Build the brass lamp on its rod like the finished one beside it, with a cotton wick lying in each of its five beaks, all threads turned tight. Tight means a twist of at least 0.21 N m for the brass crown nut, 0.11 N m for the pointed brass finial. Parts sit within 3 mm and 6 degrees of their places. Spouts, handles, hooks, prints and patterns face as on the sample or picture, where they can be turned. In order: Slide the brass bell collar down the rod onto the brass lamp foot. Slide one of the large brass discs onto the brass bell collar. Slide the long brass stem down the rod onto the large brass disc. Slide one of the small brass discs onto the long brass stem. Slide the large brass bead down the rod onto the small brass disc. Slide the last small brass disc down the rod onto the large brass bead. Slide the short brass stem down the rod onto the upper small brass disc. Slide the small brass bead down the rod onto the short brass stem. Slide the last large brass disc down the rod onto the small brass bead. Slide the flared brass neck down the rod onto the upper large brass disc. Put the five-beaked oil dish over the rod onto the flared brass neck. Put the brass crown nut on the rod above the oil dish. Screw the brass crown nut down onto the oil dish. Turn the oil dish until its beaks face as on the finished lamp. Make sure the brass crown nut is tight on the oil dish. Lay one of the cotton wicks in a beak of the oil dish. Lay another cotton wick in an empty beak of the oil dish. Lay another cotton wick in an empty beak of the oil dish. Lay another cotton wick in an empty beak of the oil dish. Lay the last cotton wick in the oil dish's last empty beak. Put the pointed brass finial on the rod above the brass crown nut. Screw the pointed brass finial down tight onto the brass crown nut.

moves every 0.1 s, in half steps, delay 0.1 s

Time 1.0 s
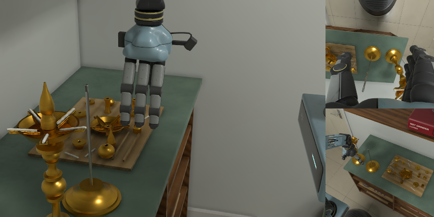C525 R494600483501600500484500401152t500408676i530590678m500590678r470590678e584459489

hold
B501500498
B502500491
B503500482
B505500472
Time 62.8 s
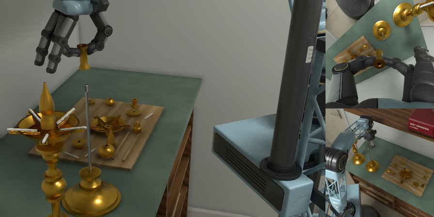C525 R453585514500600500424500436012t500479657i530599675m500515659r470599675e564483517

hold
hold
R500498500
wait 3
R504502490
R507506479
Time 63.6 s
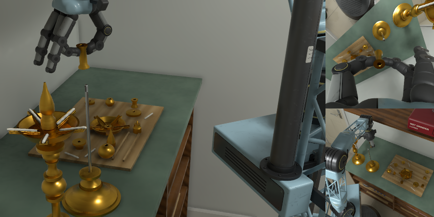C525 R453585513500600500424500436012t500479657i530599675m500515659r470599675e564483517

R509510466
R509510463
R509512466
R507514473
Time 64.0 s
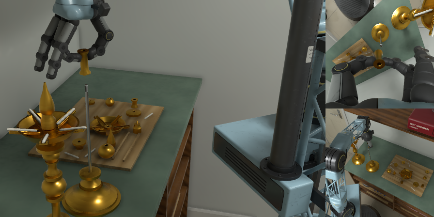C525 R455587506500600500424500436012t500479657i530599675m500515659r470599675e565482515

R504514485
R502516493
R500518497
R501518499
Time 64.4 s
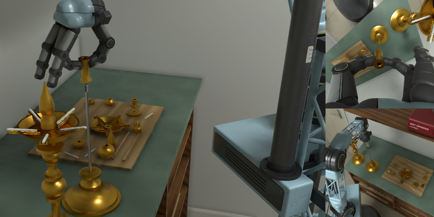C525 R456591503500600500424500436012t500479657i530599675m500515659r470599675e564483515

R503522500
R501526501
R501530501
R503532503
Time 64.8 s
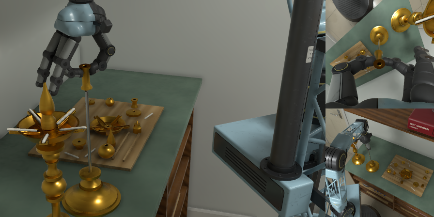C525 R456596504500600500424500436012t500479657i530599675m500515659r470599675e562483516

R504530501503500503500
R503530500506502506500
R503534500514500512500
R503540500522500517500
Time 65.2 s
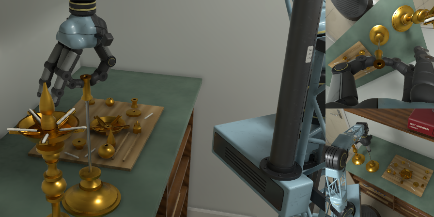C525 R456603504497600503423500436012t500479657i530599675m500515659r470599675e561483515

R503544500528500523500
R503544500529500524500
R501546499529500524500
R501546499529500524500
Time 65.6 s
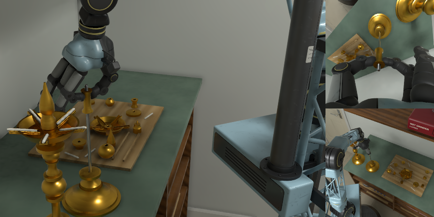C525 R456611504484597519423500436012t500479657i530599675m500515659r470598675e563483511

R501546499528500523500
R503546497525500520500
R503554497520498514500
R501564499513498510500
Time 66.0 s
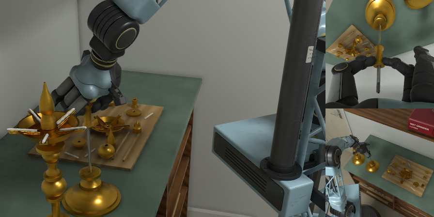C525 R455621505469588537423500436012t500479657i530599675m500515659r470598675e559484505

R501574499
R501580499e440526478
R501582499e438530476
R501580499
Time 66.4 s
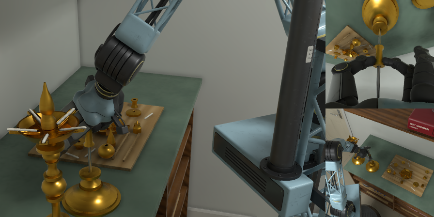C525 R455638505465584541423500436012t500479657i530599675m500515659r470598675e545490500

R501570499
R501554499
R501534499
R501520499
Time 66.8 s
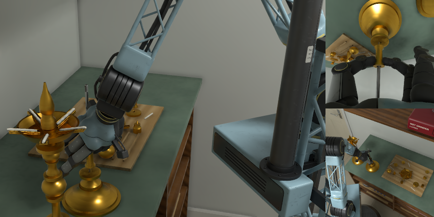C525 R455652505465584541423500436012t500479657i530599675m500515659r470598675e536495497

R501514499
R501510499
hold
hold
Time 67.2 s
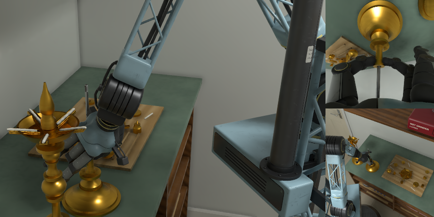C525 R455654505465584541423500436012t500479657i530599675m500515659r470598675e534496497

R501504499t500509495m500484491r500499500
Rt500503499m500494498
R501502499t500499500m500499500r500501500
Rm500501500r500501500
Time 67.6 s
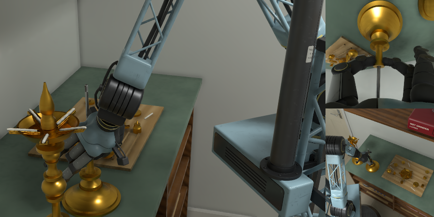C525 R455654505465584541423500436013t500479657i530599675m500515659r470597675e534496497

hold
Rt500499500m500501500
Rt500497500m500502500
Rt500493501i500508495m500508500r500508495
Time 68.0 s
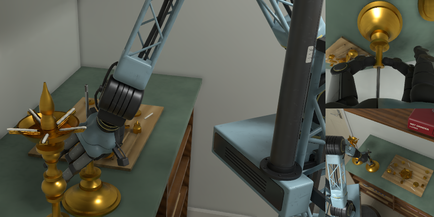C525 R455654505465584541423500436018t500477658i530599675m500517660r470599675e534496496

Rt500489500i500514491m500513500r500514491
Ri500515490m500512500r500519487
Rt500495500i500515489r500516489
Ri500513490r500513491
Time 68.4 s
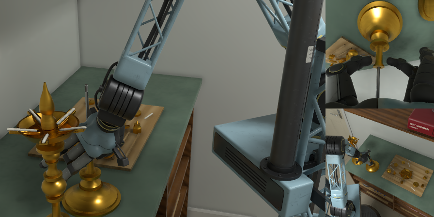C525 R455654505465584541423500436038t500468658i530612666m500529660r470614665e534496496

Rr500507494
Ri500506495r500504497
Rr500503497
hold
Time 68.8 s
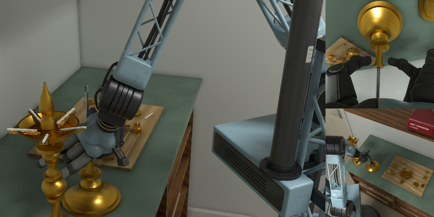C525 R455654505465584542423500436041t500467658i530624657m500531660r470623659e534496496

Rr500502498
hold
R501498499
R506496494496500496500
R511496489490500490500
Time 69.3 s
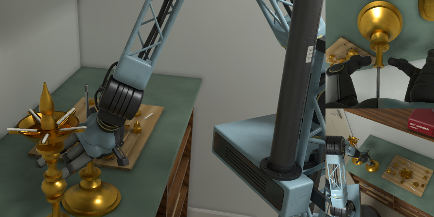C525 R455654505465584542423500436041t500467658i530624657m500531660r470625657e534496496

R519492482482500484500
R527488474475500480500
R537488475471500478500e526484550
R546492481469500477500e526486547
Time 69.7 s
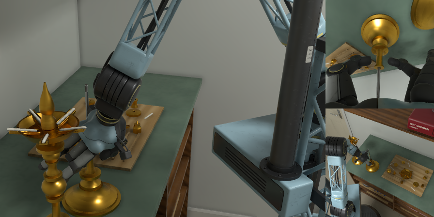C525 R461653500476593529423501436041t500467658i530624657m500531660r470625657e539493505

R560498492472500477500e529486541
R573504507475500480500e532486536
R587512527479500484500e535484533
R596520544485500487500e533486537
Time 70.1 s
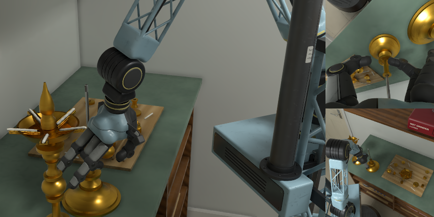C525 R472653498489598513424500435041t500467658i530624657m500531660r470625657e544490511

R594522557486500488500
R585522565487500490500
R558518577492500491500
R526514587493500493500
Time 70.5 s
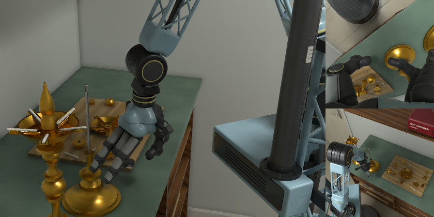C525 R493657511497600502424499435041t500467658i530624657m500531660r470625657e552488523

R487508593
R459502598
R442500593
R431502587
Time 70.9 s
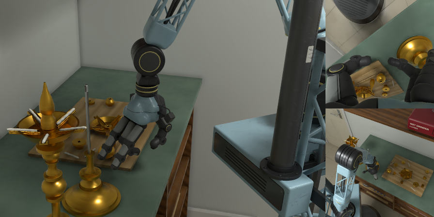C525 R489659531500600500424499435041t500467658i530624657m500531660r470625657e549492536

R422506578
R416508571
R410510565
R410512562
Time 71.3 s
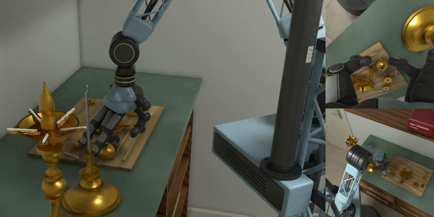C525 R474660545500600499424500435041t500467658i530624657m500531660r470625657e543497544

R410512562
R411512564
R413514568
R414514569
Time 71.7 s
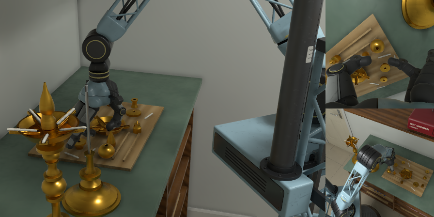C525 R453663560500600500424500435041t500467658i530624657m500531660r470625657e530511555

R416512571501498501500
R417512570
R424512565
R431512558
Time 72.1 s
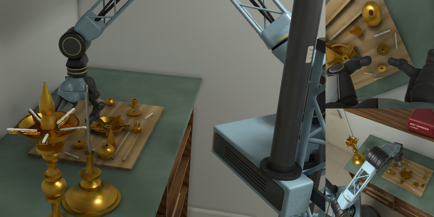C525 R435666575501600500424500434041t500467658i530624657m500531660r470625657e521524563

R444508549
R456506538
R471504525
R483502514
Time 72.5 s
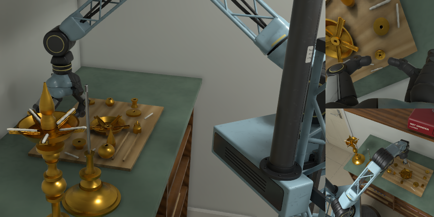C525 R423667584500600500424500434041t500467658i530624657m500531660r470625657e516532566

hold
R497500503
hold
hold
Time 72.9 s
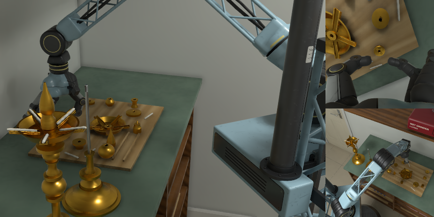C525 R422668586500600500424500434041t500467658i530624657m500531660r470625657e515533567

R500498500
hold
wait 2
R501508499
R501518499
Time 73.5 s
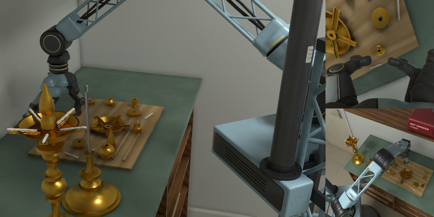C525 R421668586500600500424500434041t500467658i530624657m500531660r470625657e515533567

R501532499
R501540499
R501542499
R501538501
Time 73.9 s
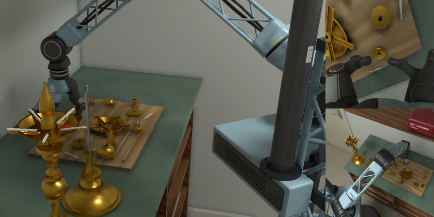C525 R422675585500600500425500434041t500467658i530624657m500531660r470625657e512537567

R501528501
R500518500
R499510499
R500506500
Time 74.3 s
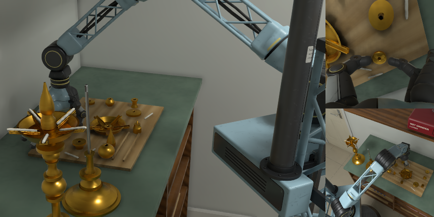C525 R422680586500600500424500434041t500467658i530624657m500531660r470625657e511540568

hold
hold
hold
Rt500504500m500497500
Rt500506500m500495500
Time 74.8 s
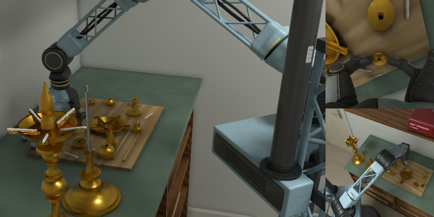C525 R422681586500600500424500434040t500467658i530624657m500531660r470625657e511540568

hold
Rt500504500m500496500
Rt500498500m500496500
Rt500499499i500499501m500498499r500499501
Rt500501498i500495505m500496498r500494505
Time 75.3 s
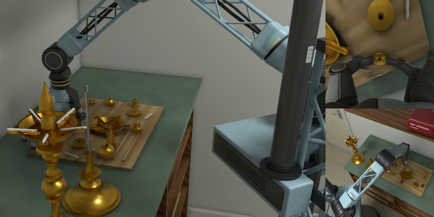C525 R422681586500600500424500434032t500471658i530624657m500526660r470625657e511540568

Ri500493506r500493506
Rt500504499i500493506m500496499r500493506
Ri500493506m500495499r500492506
Rt500505499i500492506m500494499r500492506
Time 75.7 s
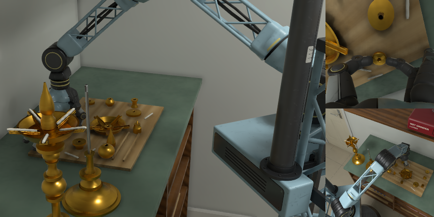C525 R422681586500600500424500434031t500471658i530618663m500525659r470618663e511540568

Rt500505498i500492505m500493498r500492506
R501498499t500506498i500494504r500492505
Ri500493504m500492497r500492505
R500498500i500492505r500493504
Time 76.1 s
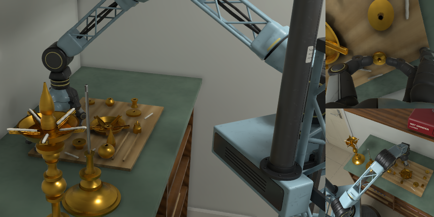C525 R422681585500600500424500434031t500471658i530609669m500525660r470607670e511540568

R500496500i500492505r500493504
Ri500492505r500494503
hold
Ri500495502r500496502
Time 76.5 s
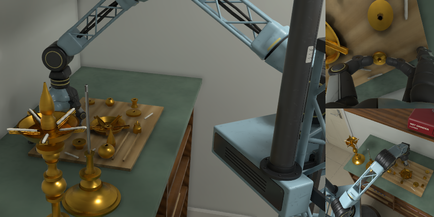C525 R422680585499600500424499434031t500471658i530604672m500525660r470599675e511539568

Ri500496502r500496502
R501500501
Rt500509496i500496502m500486494r500500499
Rt500511495i500497501m500484492r500503498
R500496500t500512495i500498501m500482492r500504498
R500488500t500512494i500498501r500504498
